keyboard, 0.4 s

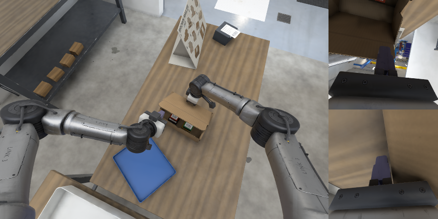R 161 757 360, 0 100 0, -52 0 -85, 0. L -15 591 214, 41 62 67, -86 2 51, 0. Base. Head 3 68. Camera 1617, 0 93 38, 100 0 0

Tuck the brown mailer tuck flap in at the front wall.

L> d67 r15 s15 k11 e1 j8
